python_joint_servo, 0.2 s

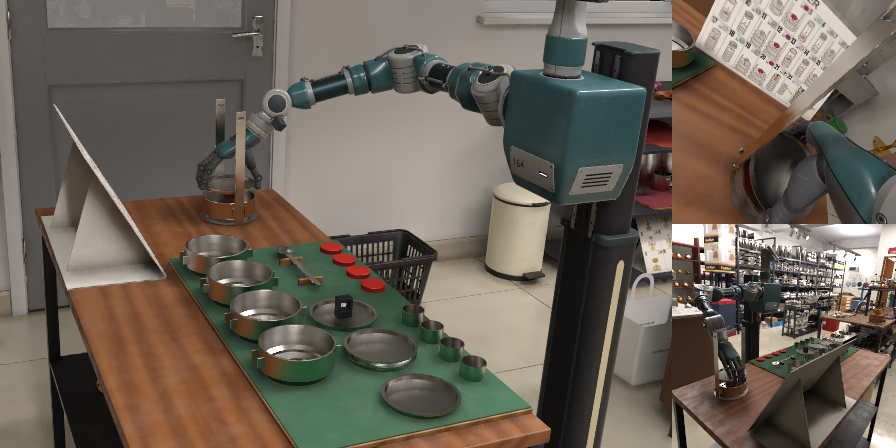R joints 55 90 -73 73 107 -35 -17, 479 -613 79, 2 2 -100, 99 -12 2, 96, tips 16 -16 120, 21 115 118, 4 116 118, -12 114 117, -28 109 98. Torso joints 655. Base. Camera 1129 1317 737, -41 -85 -34, -91 41 5
arm.servo_j([0.956, 1.565, -1.272, 1.282, 1.871, -0.618, -0.298])
arm.gripper.move(0.096)
arm.move_thumb(0.016, -0.016, 0.120)
arm.move_index(0.021, 0.115, 0.118)
arm.move_middle(0.004, 0.116, 0.118)
arm.move_ring(-0.012, 0.114, 0.117)
arm.move_little(-0.028, 0.109, 0.098)
torso.move(0.655)
base.move(0.000, 0.000, 0.000)

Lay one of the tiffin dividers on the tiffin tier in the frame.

arm.servo_j([0.948, 1.561, -1.277, 1.279, 1.878, -0.603, -0.305])
arm.move_thumb(0.015, -0.002, 0.123)
arm.move_index(0.020, 0.103, 0.122)
arm.move_middle(0.004, 0.113, 0.119)
arm.move_ring(-0.012, 0.112, 0.118)
arm.move_little(-0.028, 0.110, 0.098)
